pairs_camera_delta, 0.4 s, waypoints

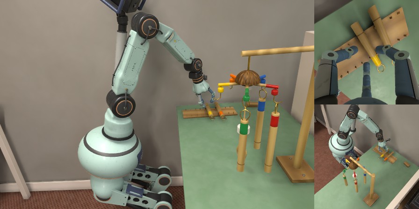R 283 -12 1325, 37 79 49, 47 29 -83, 46, tips 0 -31 147, 27 16 146, -26 15 146. Base. Camera 641, -9 -90 -42

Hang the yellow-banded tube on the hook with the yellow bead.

position x=+12 y=+30 z=+13 rotation rx=-6.3 ry=-2.7 rz=+9.4 grip=+1 thumb thumb_x=+0 thumb_y=+0 thumb_z=+0 index index_x=+1 index_y=+0 index_z=+0 middle middle_x=+0 middle_y=+0 middle_z=+0 | base forward=+0 left=+0 turn_left=+0.0
